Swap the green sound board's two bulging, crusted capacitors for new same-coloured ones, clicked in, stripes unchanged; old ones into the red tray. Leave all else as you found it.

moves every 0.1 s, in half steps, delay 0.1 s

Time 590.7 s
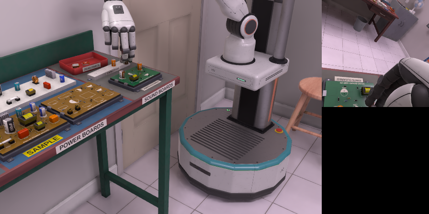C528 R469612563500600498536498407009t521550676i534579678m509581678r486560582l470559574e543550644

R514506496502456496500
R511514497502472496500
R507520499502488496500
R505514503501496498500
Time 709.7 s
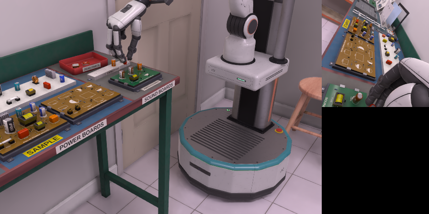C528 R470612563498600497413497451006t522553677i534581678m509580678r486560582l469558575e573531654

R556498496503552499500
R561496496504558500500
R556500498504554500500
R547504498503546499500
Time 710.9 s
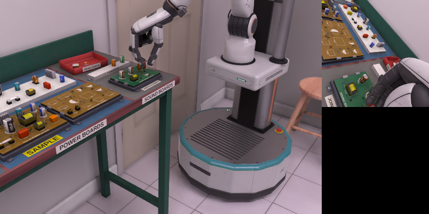C528 R487615562498600501400497507006t522553677i534581678m509580678r486560582l469558575e580530648

R502504501497498501500t501507498m500496498l501501499
R503510499496498503500i499496498r500501498
R503514499496498503500l500501498
R502514501
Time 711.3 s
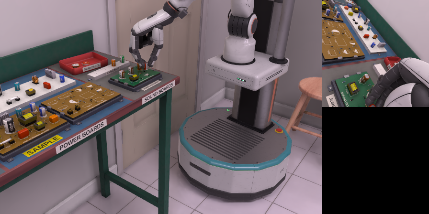C528 R488617561496600499400496506006t522553677i534581678m509580678r486561581l469559573e580530649

R501512503499498502500
R499508502
R500504500
R501502503
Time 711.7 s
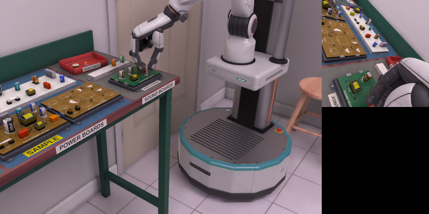C528 R488619561496600498400496505006t522553677i534581677m509580678r486561580l469559572e580530649

R501502503
R501502503
hold
R501502503
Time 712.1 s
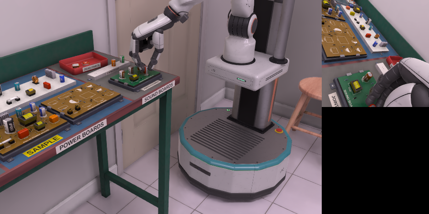C528 R488620561496600498400496505006t522553677i534581677m509579678r486561580l469559572e580530648

hold
hold
R501498503
hold
R500496500
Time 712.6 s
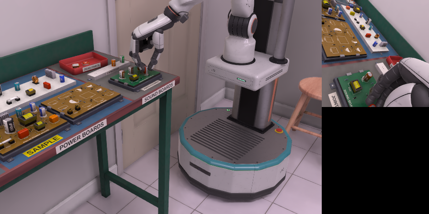C528 R488620561496600498400496505006t522553677i534581677m509579678r486561580l469559572e580530649

R500494500
R501494503
R501496503
hold
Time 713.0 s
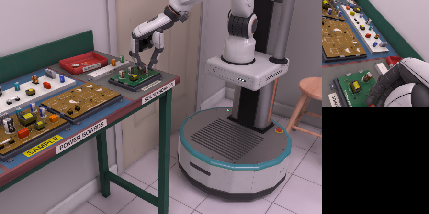C528 R488619561496600498400496505006t522553677i534581677m509579678r486561580l469559572e580530649

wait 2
R501498503499500497500
R499498502
R499496502500498496500
R500496500501498494500
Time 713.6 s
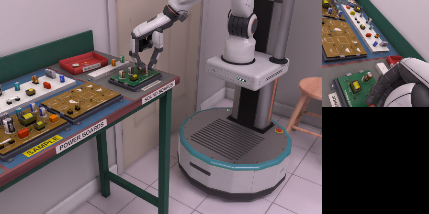C528 R488619561498600498400498504006t522553677i534581677m509579678r486561580l469559572e579530648

hold
R501500503499500497500
R501498503
hold
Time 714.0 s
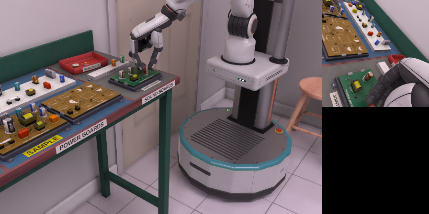C528 R488619561500600498400501504006t522553677i534581677m509579678r486561580l469559572e579531648

R502500501
hold
R501500503
R499500502t500508498i499496499m500497499r499500499
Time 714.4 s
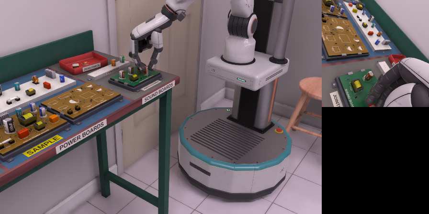C528 R488620561500600498400500504006t522553677i534581677m509579678r486561580l469559572e579531648

hold
hold
hold
R501500503t501509498i499495499
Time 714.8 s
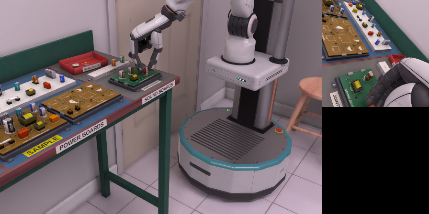C528 R488620561500600498400500504006t522553677i534581678m509580678r485561579l468559572e579531648

Rt501511496i499494498m499495498
R501502503
hold
R501502503t500509497m500497499
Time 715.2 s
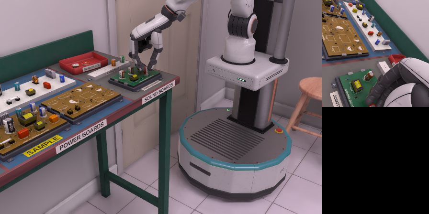C528 R488620561500600498400500504004t522554676i534581678m508579678r485561579l468559572e579531648

hold
hold
R503502504t501515495i498491497m500494497
Rt501517495i498490497m500493497
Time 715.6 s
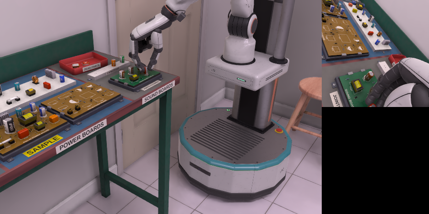C528 R488620561500600498400500504004t522554676i534581678m508579678r485561579l468559572e579531648

hold
R504502502
Ri497489496
hold
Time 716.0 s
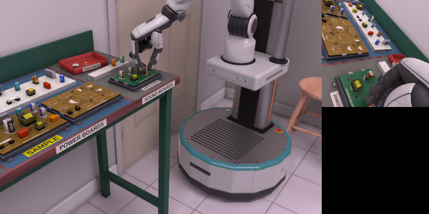C528 R488620561500600498400500504003t522556676i535581678m508578678r485561579l468559572e579531648

R503504504
R503506504
hold
R501508503
